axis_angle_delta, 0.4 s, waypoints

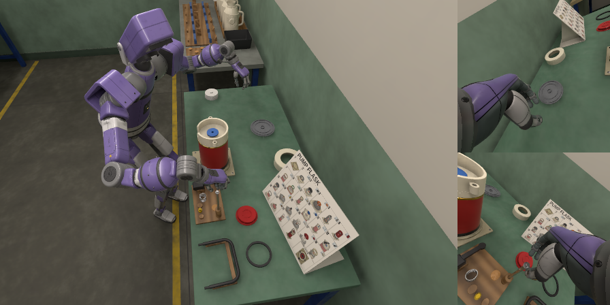R 549 -294 241, 0 0 -100, 71 70 0, 26, tips 15 26 124, 24 67 125, 6 68 125, -10 40 66. L 399 430 231, 0 0 -100, -98 18 -1, 25, tips 15 -27 124, 24 -67 126, 6 -66 125, -10 -40 66. Base. Camera 811 -833 1122, -24 62 -75, 93 36 0

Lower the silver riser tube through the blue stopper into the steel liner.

right position: 0.4 0.3 -4.9; rotation: 0.98 -0.20 0.00 0.5; gripper: 2.6; thumb: 0.0 0.1 0.0; index: 0.0 0.0 0.0; middle: 0.0 0.0 0.0; ring: 0.0 0.0 0.0
left thumb: 0.0 0.0 0.0; ring: 0.0 0.0 0.0
base: 0.0 0.0 0.0
